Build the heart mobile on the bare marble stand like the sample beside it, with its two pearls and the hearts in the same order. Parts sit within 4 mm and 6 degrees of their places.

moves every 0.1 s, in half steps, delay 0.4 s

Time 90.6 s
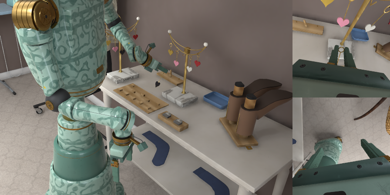C529 R480698465500600500467500406110e418646503 L530673638576553537549491413017e455621679

L544448504526488469500
L540466516520490475500
L533482520513494483500
L519492512508498493500
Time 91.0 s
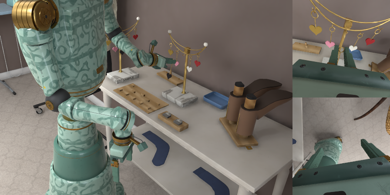C529 R480698465500600500467500406110e418646503 L541656635580518557558497419017e458634664

L507496505
L500498500500500500500
hold
L498500501
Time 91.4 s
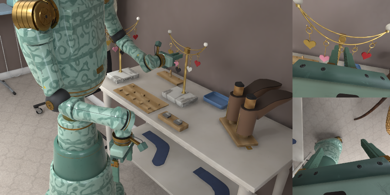C529 R480698465500600500467500406110e418646503 L548651638578501562562498422017e463635661

L503500505
L509500508
L513500511
L513502511
L511508512
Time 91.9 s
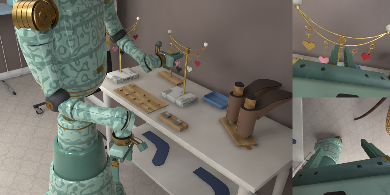C529 R480698465500600500467500406110e418646503 L548651638578501562562498422017e463634661

L510514510
L511518507
L508516507
L505510504
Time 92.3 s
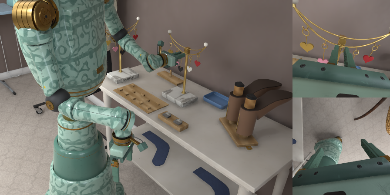C529 R480698465500600500467500406110e418646503 L551651641578501562562498422017e464633662

L502504503
hold
L500500500
hold
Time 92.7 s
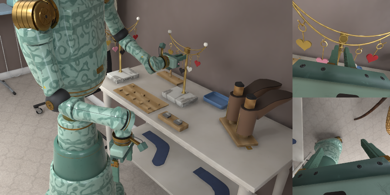C529 R480698465500600500467500406110e418646503 L553655642578501562562498422017e465633661

hold
L500500500501500497510
L500500500501500497509
L497498499500500500500
L498498501
hold
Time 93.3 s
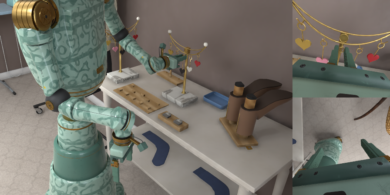C529 R480698465500600500467500406110e418646503 L553655642578501562562498422017e465633661

L500500500
hold
hold
hold
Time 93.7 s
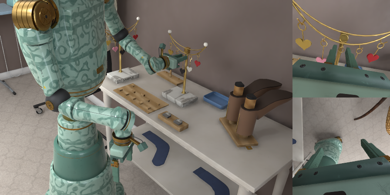C529 R480698465500600500467500406110e418646503 L553655642578500562562498422026e465633661

L491498492
L479496484
L463492473
L454488464
L447484457
L446480455e474514483
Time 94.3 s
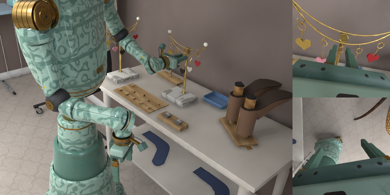C529 R480698465500600500467500406110e418646503 L552655642578500562562498422026e465634661

L452482461e479510484
L462486471
L479492484
hold
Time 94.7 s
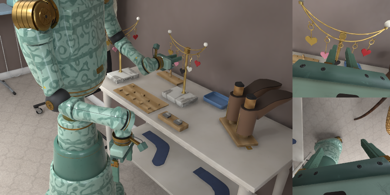C529 R480698465500600500467500406110e418646503 L543653634578500562562498422026e460637658

hold
L500500500
hold
hold
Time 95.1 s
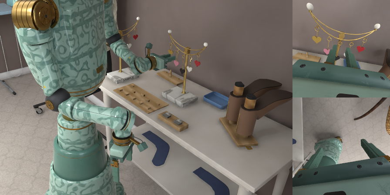C529 R480698465500600500467500406110e418646503 L535650628578500562562498422026e456639655

hold
hold
hold
hold
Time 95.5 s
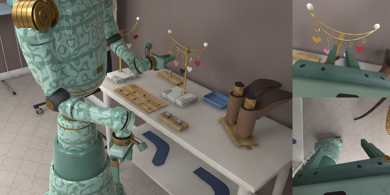C529 R480698465500600500467500406110e418646503 L535650628578500562562498422026e456639655

hold
hold
hold
hold
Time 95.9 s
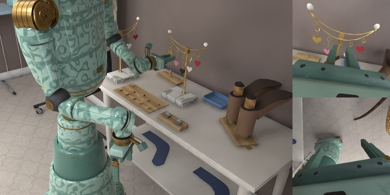C529 R480698465500600500467500406110e418646503 L535650628578500562562498422026e456639655

done
